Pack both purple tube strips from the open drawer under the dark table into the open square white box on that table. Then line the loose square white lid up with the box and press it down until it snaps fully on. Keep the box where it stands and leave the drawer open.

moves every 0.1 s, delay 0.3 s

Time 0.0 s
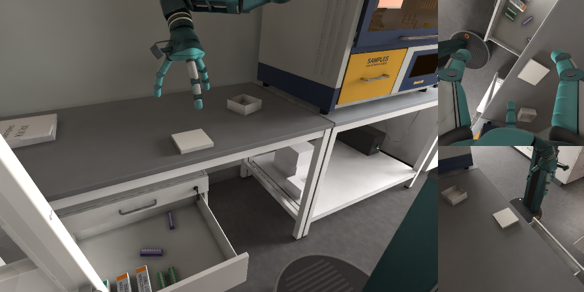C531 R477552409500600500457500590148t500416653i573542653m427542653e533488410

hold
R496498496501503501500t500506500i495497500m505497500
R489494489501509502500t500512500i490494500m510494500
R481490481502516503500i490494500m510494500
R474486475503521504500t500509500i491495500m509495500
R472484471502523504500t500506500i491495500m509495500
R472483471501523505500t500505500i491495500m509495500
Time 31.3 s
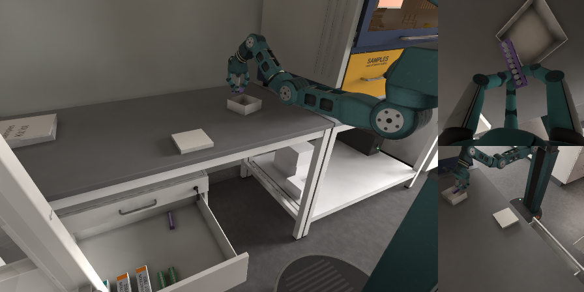C531 R520589532499598521585512449012t500493651i525514652m494503650e567568463

R514508515502505498500
R510506510501504499500
R506503506
R502501502501500500500
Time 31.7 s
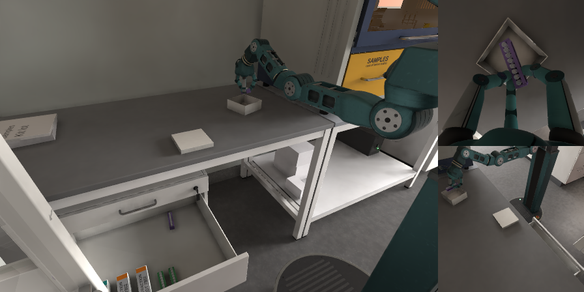C531 R530594544506597524579511439012t500493651i525514652m494503650e571565466

hold
R499500500
hold
hold
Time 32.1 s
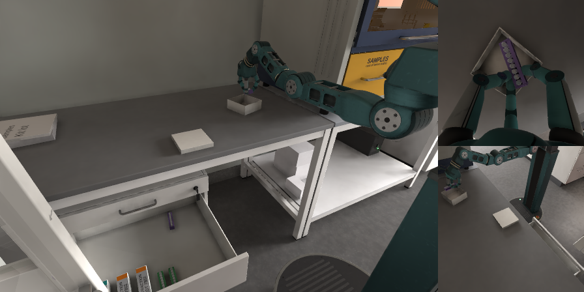C531 R533596547507597525576511436012t500493651i525514652m494503650e572564467

hold
R499509502502500500500t500508496i489494496m509495495
R499518504503500501500t500507497i491495497m508495496
R499527503502499501500t500506497i492495497m507496496
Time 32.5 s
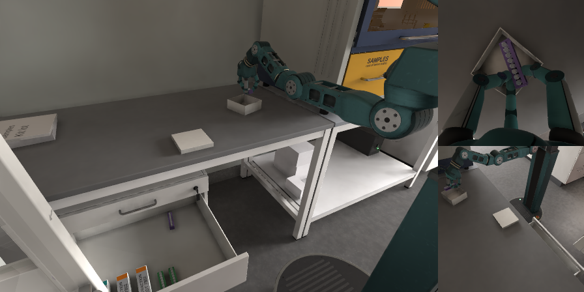C531 R533596547507596525577511437012t500493651i525514652m494503650e572564467

R500527502t500505498m506496497
R500525500i493496498
R500520500m506497497
R500517500
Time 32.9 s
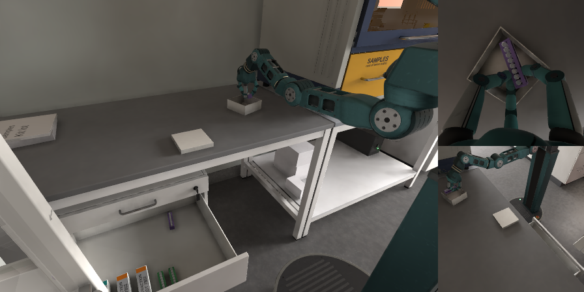C531 R532604548506596528577513438012t500492652i525515652m494503651e573571466

R500515500t500505498i494496498m505497497
R500513500
R500511500t500504498
hold
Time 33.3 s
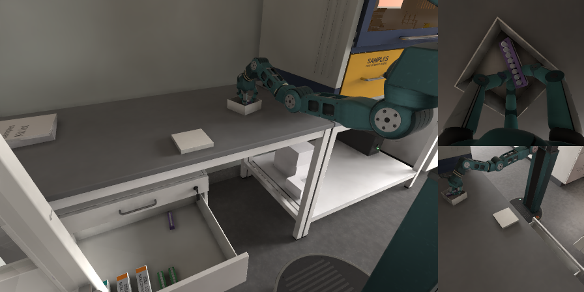C531 R532612548506596528577513438013t500492652i525515652m494503651e573577466

R500502500
hold
hold
Rt500498499i502501499m498501500
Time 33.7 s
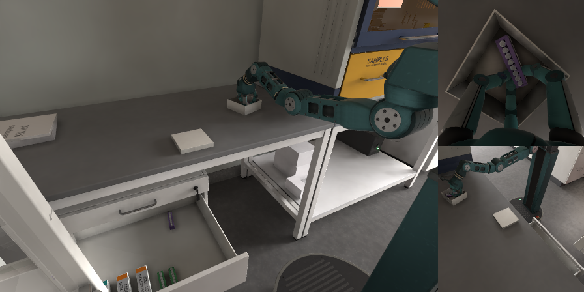C531 R533616548506596528577513438013t500492652i525515652m494504651e573580465

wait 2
Rt500497500i502501500m498501500
Rt500496501i503502501
R500500500t500496501i504502501m498501500
Rt500496501m498501500
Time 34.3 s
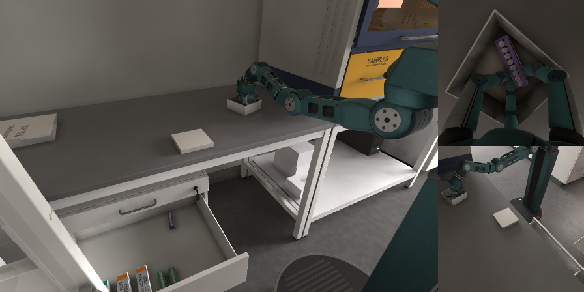C531 R533616548506596528577513438017t500490651i527516651m492505651e573580465

Ri503502500m497501501
Ri503502500m497502501
Rm497502501
hold
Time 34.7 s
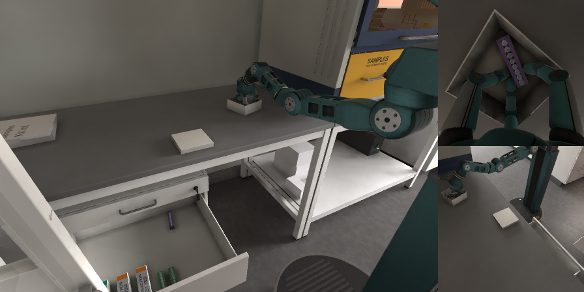C531 R532616548506596528577513438024t500486652i531518652m490506651e573580465

hold
R500490500
R500478500
R500466500
R498462497
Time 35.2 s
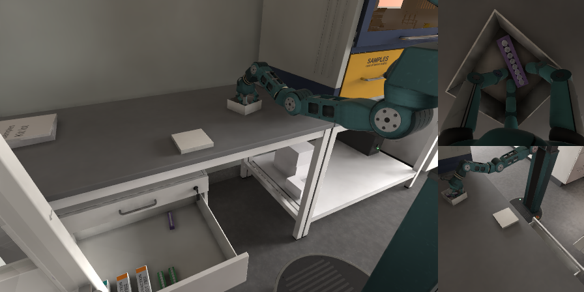C531 R532616548506596528577513438029t500484652i533519652m487507652e573580465

R489463486501498499500
R479470473502496497500
R473480462503495496500
R471487456504495496500
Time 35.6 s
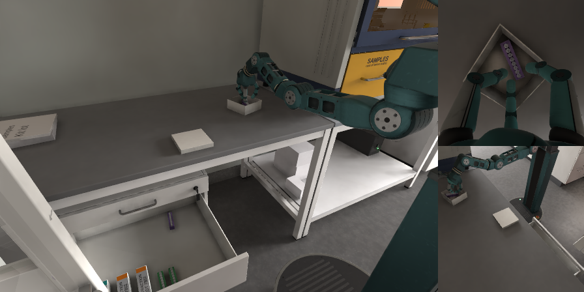C531 R532604548506596528577514438030t500484652i534519652m487508652e573572466

R473492453503496496500
R475494452503496497500
R477497451502496497500
R478500450502497497500
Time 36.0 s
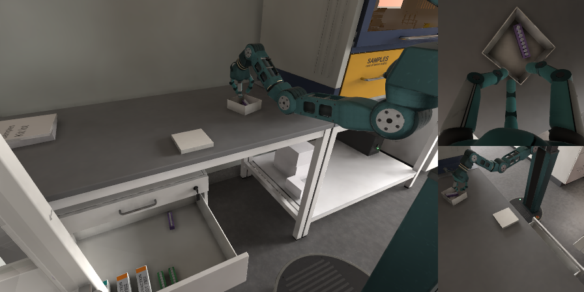C531 R522594534508594533581513444030t500484652i534519652m487508652e565578460

R479501449502497497500
R480502448502497498500
R482504448502496498500
R483505449502496498500
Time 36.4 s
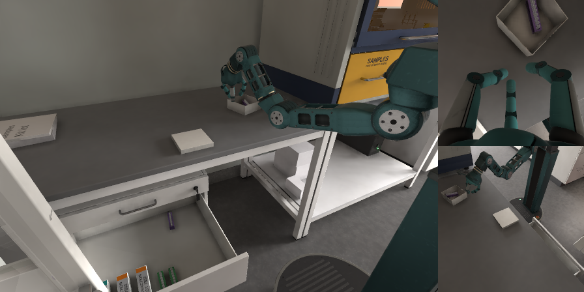C531 R513592513510592538585512449030t500484652i534519652m487508652e556587449

R484506449502497498500
R484507448502497499500
R485508448502496499500
R485509448502496499500
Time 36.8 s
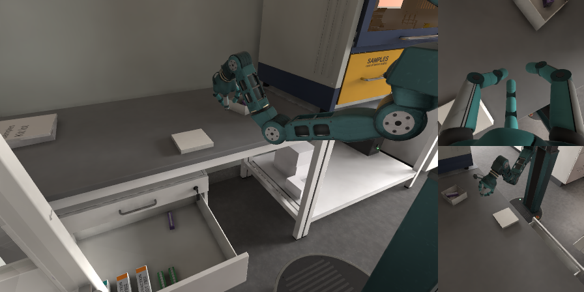C531 R505594492510590542588512454030t500484652i534519652m487508652e549595436

R486509448502495498500
R486510448502495498500
R486511448502494498500
R485512448502494498500
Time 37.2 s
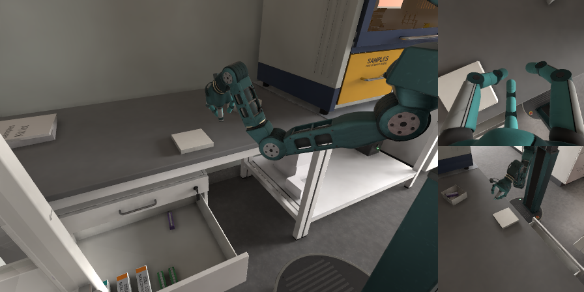C531 R499597470508589546590512459030t500484652i534519652m487508652e545602422

R484513449503493497500
R483514450504492497500
R482515451504491497500
R482516453504491497500
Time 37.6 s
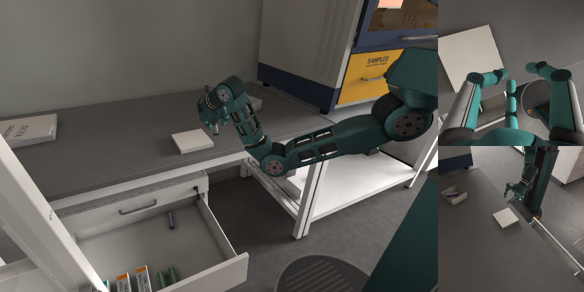C531 R493601448507587549594511467030t500484652i534519652m487508652e543607406

R481516458504491497500
R482516464504491497500
R483515471503492497500
R486513477502493497500
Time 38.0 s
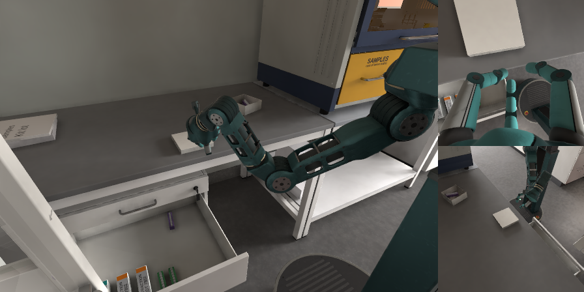C531 R486607427504583555598508480030t500484652i534519652m487508652e544610392

R489510484501495498500
R492508489501496499500
R496504494
hold
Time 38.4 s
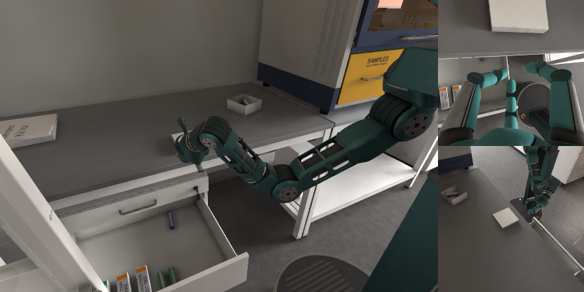C531 R479613415502580560600504491030t500484652i534519652m487508652e545611384

R500500500
hold
hold
R500500500
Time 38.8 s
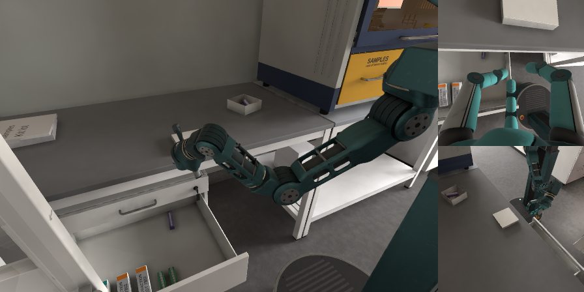C531 R477616411500580560600503495030t500484652i534519652m487508652e545611383

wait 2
R500501500
R500505500e500504500
R500511500e499510500
R500517500e499517500
R500521500e500521500
R500525500e501523500
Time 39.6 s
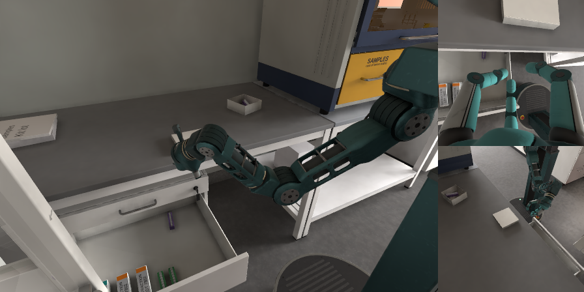C531 R477617411500580560600504495030t500484652i534519652m487508652e546612383

R500525500e501523500
R500524500e501523500
R500522500e500522500
R501522500e500522500
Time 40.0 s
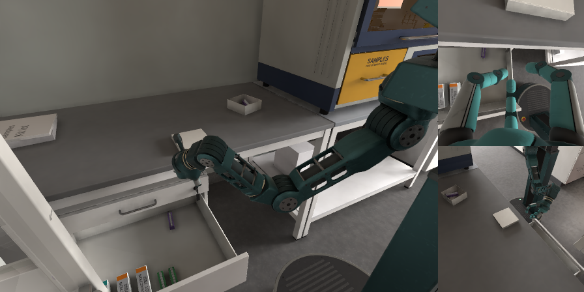C531 R477625411500580560600504495030t500484652i534519652m487508652e546620383

R501522500e500522500
R500521500e499521500
R500520500e499521500
R500521500e499521500
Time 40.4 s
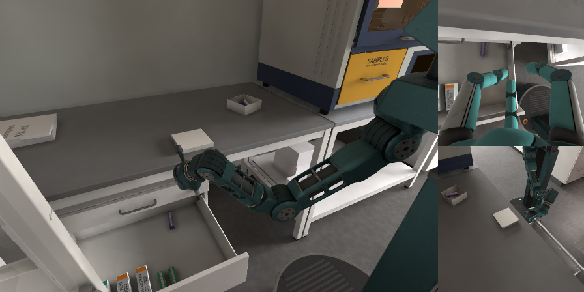C531 R477635411500580560600504495030t500484652i534519652m487508652e546630383

R500522500e500521500
R500522501e500521500
R500521501e500521500
R500520500e499520500
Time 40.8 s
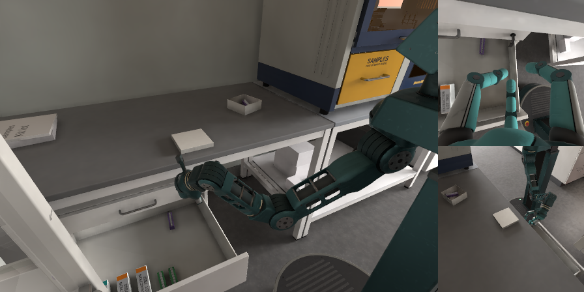C531 R477644411500580560600504495030t500484652i534519652m487508652e546639383

R500519500e499520500
R500520500e499521500
R500521500e499522500
R500520500e499521500
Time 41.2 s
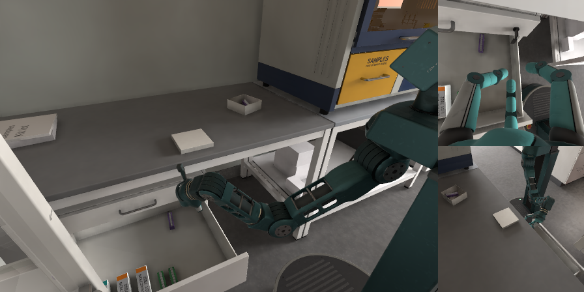C531 R477653412500580560600504495030t500484652i534519652m487508652e546648383

R501515500e498518500
R501509500e498511500
hold
hold
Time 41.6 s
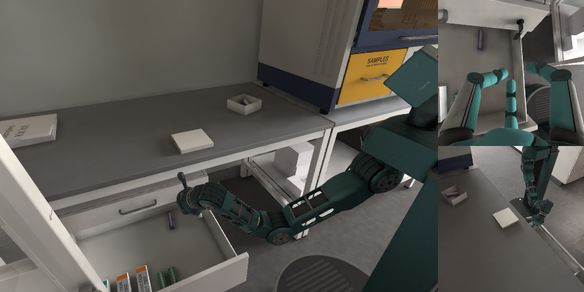C531 R477662411500580560600504495030t500484652i534519652m487508652e546657383

hold
hold
R500501500t500498499i498499501m502499500
hold
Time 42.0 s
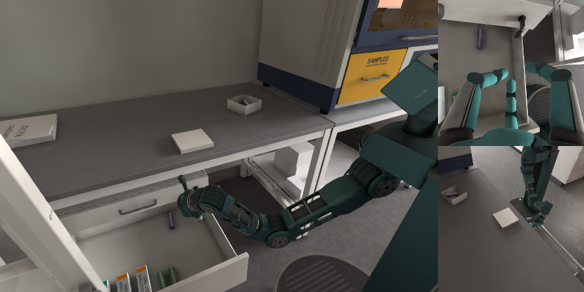C531 R477664411500580560600504495030t500484652i534519652m487508652e545660383

hold
Rt500498499m502499500
Rt500498499i498499500m502499500
Rt500498500i498499501
Rt500496500m502499500
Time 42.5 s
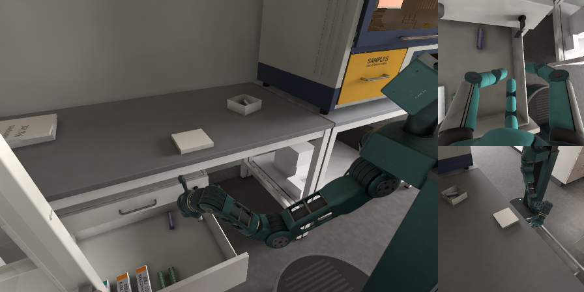C531 R477664411500580560600504495029t500483651i532518653m488507652e545660383

Rt500496501i498499501
Rt500496501
Rt500496501
Rt500496501i498499501
Rt500496500
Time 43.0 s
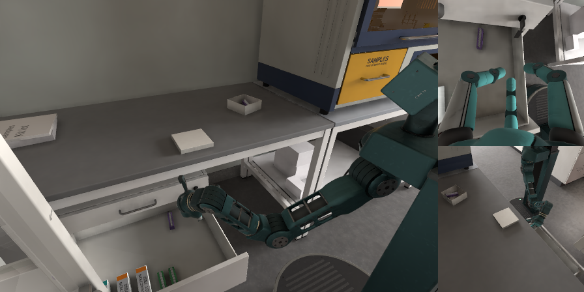C531 R477664411500580560600504495028t500478651i530517654m491505652e545660383

R499502500t500496500
R495509501500497501500t500496500i498499500
R490519503501495501500t500496500i498499500
R485529507502492502500t500495500
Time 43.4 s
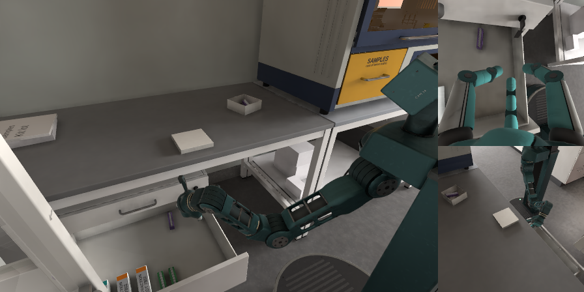C531 R477664411500580560600504495030t500473652i528516655m491505652e545660383

R480535511502489502500t500495500i498499500
R478539516501486502500t500495501
R476540520501484501500t500495501i498499501
R477542522501483500500t500495500
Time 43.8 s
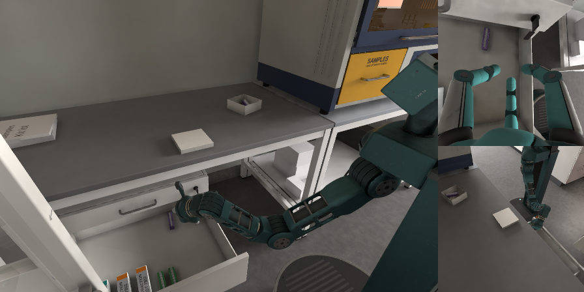C531 R472673413493579562600506504032t500468652i526515655m491505652e548663384

R478540524500483500500t500496500i498499500
R482537523500485500500t500496500i498499500
R485533522500487500500t500495500i498499500
R489528518500490500500i498499500
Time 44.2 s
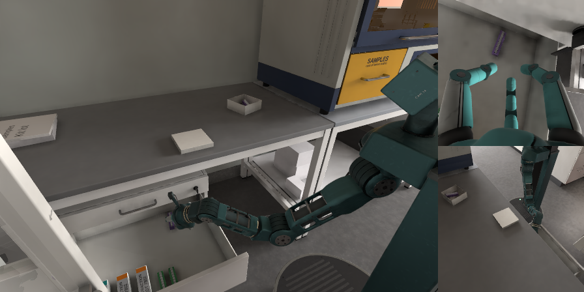C531 R461690421480578560597505526035t500462653i525514656m491505652e552668391

R492523515500492501500t500496500i498499500
R495517511500494501500t500496500i497499500
R497512509500496501500t500497500
R498506505i497498500
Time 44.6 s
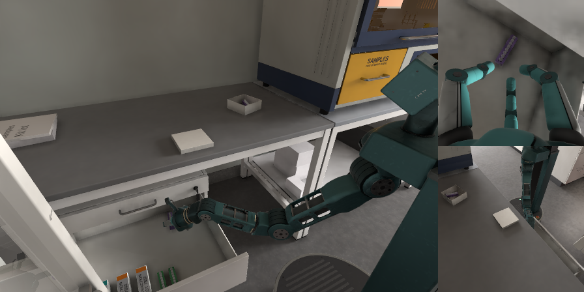C531 R455703430471578556591505541037t500457653i523513656m491505652e553669398

R499503502500499500500i497498499
Ri497498499
R500500500i497498499
Ri497498499
